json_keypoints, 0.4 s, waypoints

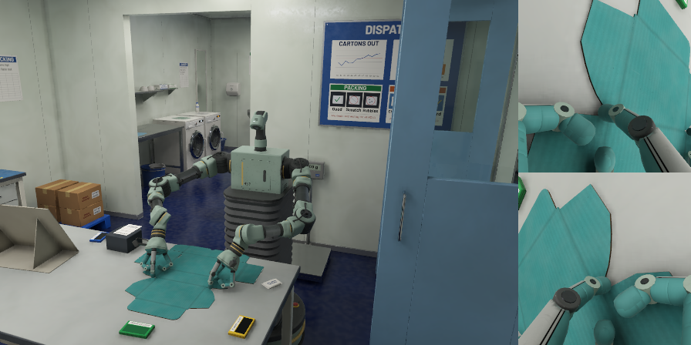R 721 -220 811, 64 22 -74, -69 -25 -68, 10, tips 0 -1 147, 16 9 108, -17 9 108. L 717 36 811, 57 -40 -72, 59 -41 69, 9, tips 0 1 147, 16 -9 108, -16 -9 108. Base. Camera 1906 612 1619, -92 -30 -26, -32 95 1
{"right": {"points": [644.0, -247.5, 899.8, 730.9, -216.7, 821.5, 710.2, -224.3, 801.3], "thumb": [0.0, -0.8, 146.9], "index": [16.5, 9.2, 108.0], "middle": [-16.7, 9.3, 108.0]}, "left": {"points": [648.6, 83.7, 897.8, 725.8, 30.3, 821.6, 708.4, 42.3, 801.2], "thumb": [0.0, 0.6, 147.1], "index": [16.4, -9.3, 108.2], "middle": [-16.2, -9.2, 108.3]}, "base": [0.0, 0.0, 0.000]}

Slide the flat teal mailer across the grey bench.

{"right": {"points": [631.6, -243.7, 899.1, 716.7, -213.0, 818.7, 694.6, -221.1, 798.3], "thumb": [0.0, 2.5, 145.2], "index": [16.8, 9.3, 108.7], "middle": [-16.8, 9.3, 107.9]}, "left": {"points": [635.8, 85.0, 896.8, 711.7, 31.7, 819.1, 693.2, 44.5, 798.3], "thumb": [0.0, -2.2, 145.2], "index": [16.5, -9.3, 108.1], "middle": [-16.3, -9.2, 108.2]}, "base": [-0.1, 0.0, 0.000]}
